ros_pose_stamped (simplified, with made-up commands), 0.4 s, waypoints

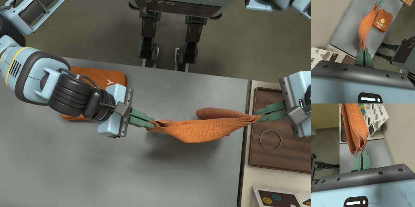R 473 -36 1262, 14 77 -63, 98 -1 20, 3. L 433 201 1376, 19 -44 -88, -95 -31 -5, 2. Base. Camera 509 -16 2002, -11 -1 -99, -12 99 0
right_pose: {position: {x: 0.4734, y: -0.0358, z: 1.2618}, orientation: {x: -0.611, y: -0.664, z: -0.364, w: 0.230}}
right_gripper: {position: 0.0028}
left_pose: {position: {x: 0.4333, y: 0.2015, z: 1.3758}, orientation: {x: 0.781, y: -0.575, z: 0.210, w: 0.124}}
left_gripper: {position: 0.0025}
base: {forward: 0.0000, left: 0.0000, turn_left: 0.000}

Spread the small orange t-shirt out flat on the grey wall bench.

right_pose: {position: {x: 0.4530, y: -0.0541, z: 1.3043}, orientation: {x: -0.643, y: -0.689, z: -0.304, w: 0.139}}
right_gripper: {position: 0.0045}
left_pose: {position: {x: 0.4327, y: 0.2191, z: 1.3554}, orientation: {x: 0.707, y: -0.657, z: 0.241, w: 0.099}}
left_gripper: {position: 0.0000}
base: {forward: 0.0001, left: 0.0000, turn_left: 0.000}
